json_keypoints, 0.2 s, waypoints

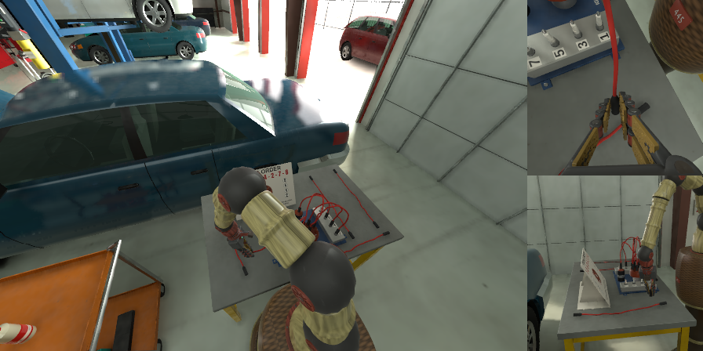R 418 120 65, -22 -30 -93, -92 39 9, 17. Base. Camera 55 169 1009, 66 -23 -71, -32 -95 0
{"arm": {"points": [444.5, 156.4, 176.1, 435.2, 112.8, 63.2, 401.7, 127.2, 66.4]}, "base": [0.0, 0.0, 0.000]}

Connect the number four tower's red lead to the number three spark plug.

{"arm": {"points": [446.2, 155.3, 179.3, 429.0, 111.8, 68.4, 410.4, 119.4, 70.1]}, "base": [0.0, 0.1, 0.000]}
